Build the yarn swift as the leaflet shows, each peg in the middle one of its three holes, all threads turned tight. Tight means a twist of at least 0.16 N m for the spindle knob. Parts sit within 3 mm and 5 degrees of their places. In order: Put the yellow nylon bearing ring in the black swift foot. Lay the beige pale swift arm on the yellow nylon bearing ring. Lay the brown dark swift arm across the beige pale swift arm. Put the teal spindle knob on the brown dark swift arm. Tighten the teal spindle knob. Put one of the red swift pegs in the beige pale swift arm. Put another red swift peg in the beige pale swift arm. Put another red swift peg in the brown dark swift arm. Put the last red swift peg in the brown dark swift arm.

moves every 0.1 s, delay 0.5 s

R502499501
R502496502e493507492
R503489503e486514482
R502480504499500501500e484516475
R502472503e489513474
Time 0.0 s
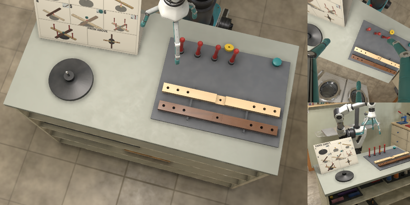C573 R516769386500600500594500466175t500404700i583548700m417548700e469725460

R502466503e498501482
R502468501e505489492
R502472500500500500500e507481501
R502476500e506479503
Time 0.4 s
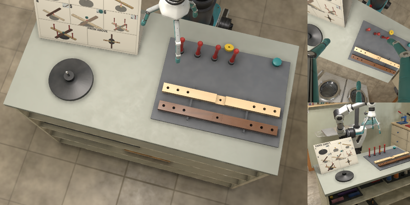C573 R516765387500600500594500466175t500404700i583548700m417548700e466728455

R501477500e506478504
R501478499e506478504
R501478499e506479503
R501479499501500500500e505480502
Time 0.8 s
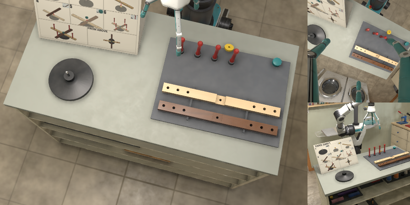C573 R517754388500600499594500466175t500404700i583548700m417548700e467725451

R501484499e502480502
R501492498
hold
hold
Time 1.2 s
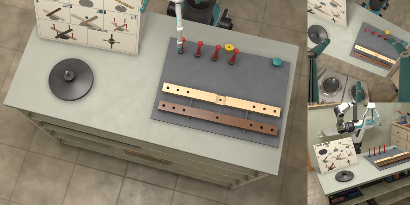C573 R516746387500600499594500466175t500404700i583548700m417548700e469716453

hold
R502497502
hold
hold
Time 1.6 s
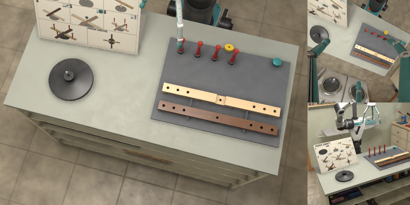C573 R516742387500600500594500466175t500404700i583548700m417548700e470711454

B497500507
B490501520
B481502536
B474502550
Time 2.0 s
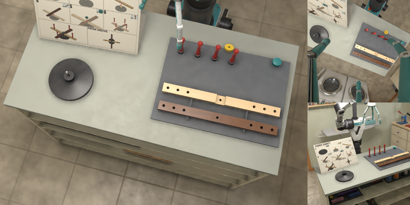C573 R516742387500600500594500466175t500404700i583548700m417548700e470711454

B469501561
B466501567
B466501568
B467501565
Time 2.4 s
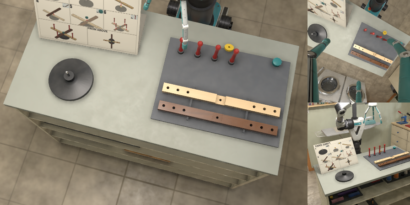C573 R524742388500600500596500471175t500404700i583548700m417548700e475711453

B471501557
B477502545
B485501530
B493501513
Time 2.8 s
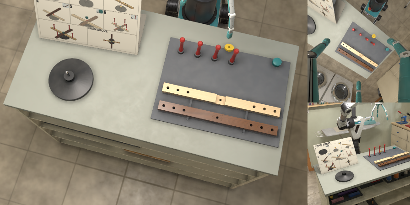C573 R555742397500600500600500490175t500404700i583548700m417548700e493711451

hold
hold
hold
hold
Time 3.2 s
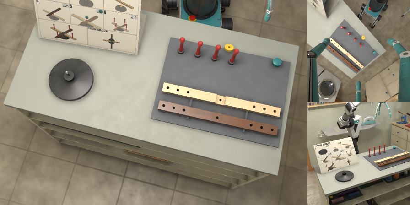C573 R574742407500600500600500504175t500404700i583548700m417548700e505711452

hold
hold
hold
hold
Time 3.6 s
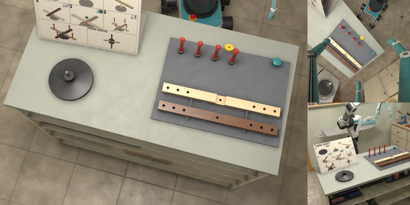C573 R574742407500600500600500505175t500404700i583548700m417548700e506711452

R502510503499503500500t500505500i496498500m504498500e492500502
R503523505497506501500t500510500i491495500m509495500e485501502
R503540508495510501500t500512500i490494500m510494500e477505500
R504552509494513501500t500511500i491494500m509495500e473510498
R504561510493515500500t500511500i491495500m509495500e473512496
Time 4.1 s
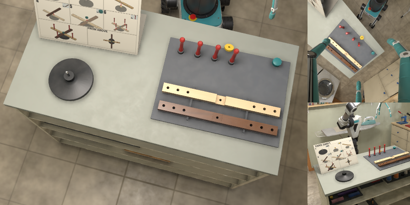C573 R574742407500600500600500505175t500404700i583548700m417548700e506711452

R505564510493516500500t500511500i490495500m509495500e477512496
R505564511493516500500t500511500i490495500m509495500e481512496
R505564511493517499500t500511500i491494500m509494500e486511496
R505564511492516499500t500511500i491494500m510494500e490511495
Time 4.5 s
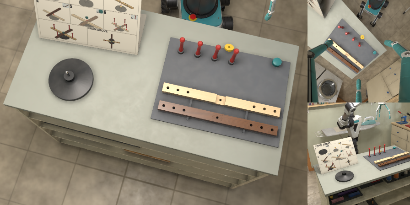C573 R575752409499600496600501496155t500416700i573542700m427542700e499712452

R505564511492516498500t500511500i490494500m510494500e493512493
R505564512492516498500t500511500i490495500m510495500e498511492
R505564511492516498500t500511500i490495500m510494500e502512490
R505565511492516497500t500512500i490494500m510494500e506514488
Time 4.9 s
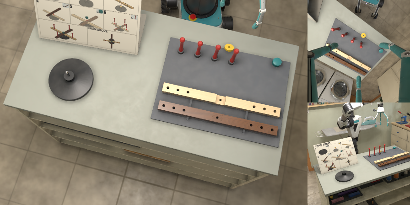C573 R576775411497599487597500476127t500431700i560535700m439535700e493716451

R505565511492516497500t500512500i490494500m510494500e510515486
R505565510492516496500t500512500i490494500m510494500e514517485
R505564510492515496500t500511500i489494500m511494500
R504563507494510497500t500505500i495497500m505498500
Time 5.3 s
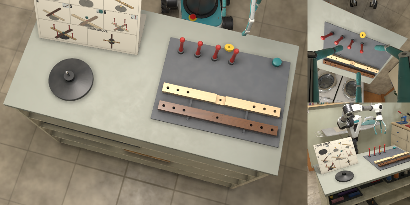C573 R577799414495597478590495456097t500446700i548528700m452528700e493719448

R502560504497505498500t500503500i495497500m505497500
R501549502t500505499i495497499m505497499
R500537502t500511498i488493497m512493497e506520489
R500520502t500499500i499500500m501500500e502512494
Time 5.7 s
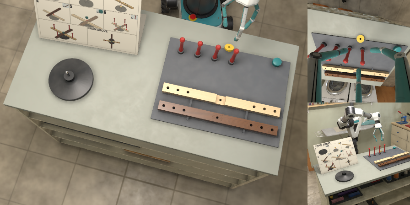C573 R579823417493595470579487440066t500463700i535520700m465520700e499725443

R501508502i504502501m497502501e501504498
Re499503499
Rt500499500
hold
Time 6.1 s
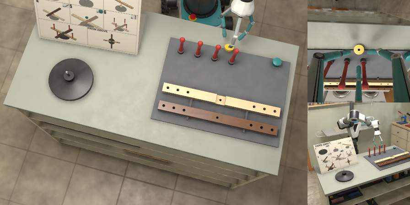C573 R579844418492594467574483435049t500470699i527515699m473516699e503735437

hold
hold
hold
R501498501
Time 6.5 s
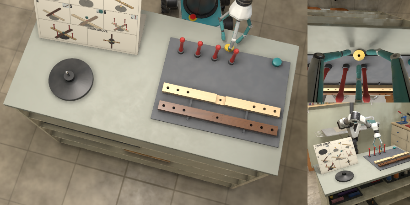C573 R579847418493594467574483435052t500467700i528516699m473516699e504736436

hold
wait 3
R501501501
R501503500
R500505499
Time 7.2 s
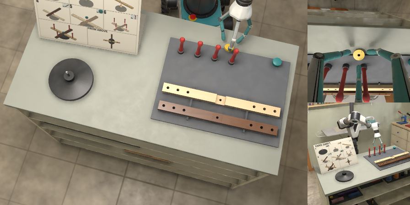C573 R579847418493594467574483435052t500468699i528516699m473516699e504736436

R500506499
R500505499
R500504500
R501504499
R501504499
R501504499
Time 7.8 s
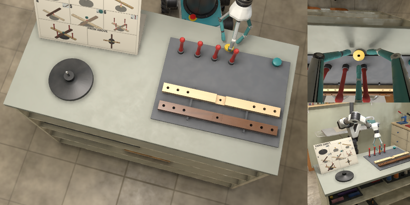C573 R579849417493594467574483435052t500468699i528516699m473516699e504737436

R500503499
R500503500
R500502500
R501502500
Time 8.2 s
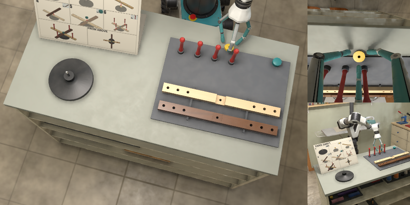C573 R579851417493594467574483435052t500468699i528516699m473516699e504738435

R501502500
R501499501
hold
hold
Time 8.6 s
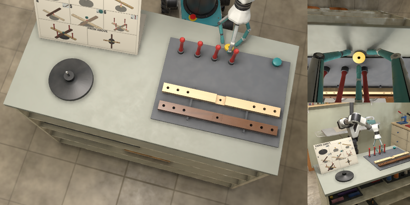C573 R579852416493594467574483435052t500468699i528516699m473516699e504740435

hold
hold
hold
Rt500501500i499500500m501499500
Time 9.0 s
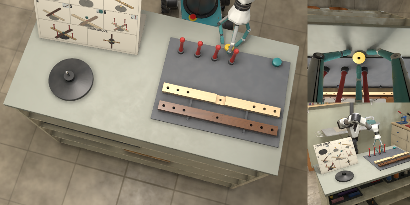C573 R579852416493594467574483435052t500468699i528516699m473516699e504740435

Rt500505500i496498500m504497500
R501500501
Rt500505500i496498500m504498500
Rt500505500i496498500m504498500
Ri496498500m504498500
Rt500504500i496497500m504498500
Rt500504500i496497500m504498500
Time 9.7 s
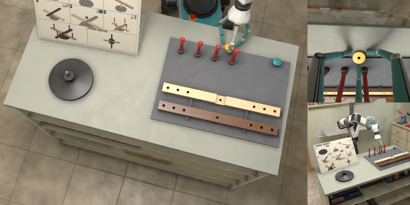C573 R579852416493594467574483435044t500472699i525514699m476514699e504740435

Rt500501500i499499500m501499500
Rt500507498i491495497m509495497
Rt500513496i483490494m517490494
Rt500516495i479488492m521488492
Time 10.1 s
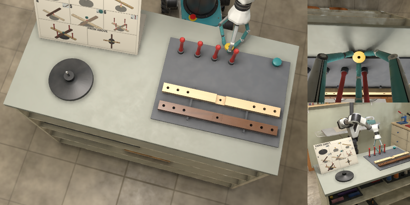C573 R579852416493594467574483435034t500477700i521512700m480512700e504740434

hold
Rt500515495i479488492
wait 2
R501491501
R501481501
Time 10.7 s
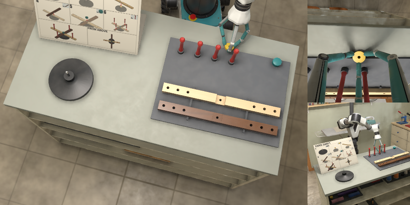C573 R579852416493594467574483435031t500479699i520512699m481511699e504740434

R501469501
R501459501
R500448500e489470517
R496440499501500500500t500514496i479487492m521490493
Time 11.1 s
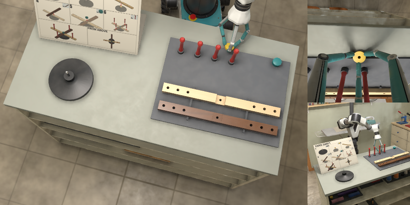C573 R579852416493594467574483435031t500480698i520512699m481510699e504739435

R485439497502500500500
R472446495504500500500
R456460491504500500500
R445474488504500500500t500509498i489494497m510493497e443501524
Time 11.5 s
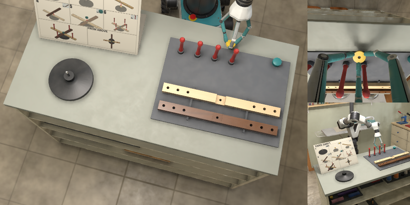C573 R579841416493594467574483435031t500480698i520512699m481510699e501732439

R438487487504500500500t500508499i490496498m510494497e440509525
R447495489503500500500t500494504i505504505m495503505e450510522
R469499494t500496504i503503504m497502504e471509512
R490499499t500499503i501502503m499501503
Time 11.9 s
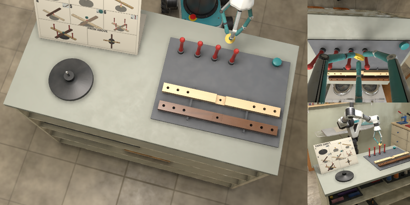C573 R572821414494595469574484435000t500492695i505502694m496503694e487724447

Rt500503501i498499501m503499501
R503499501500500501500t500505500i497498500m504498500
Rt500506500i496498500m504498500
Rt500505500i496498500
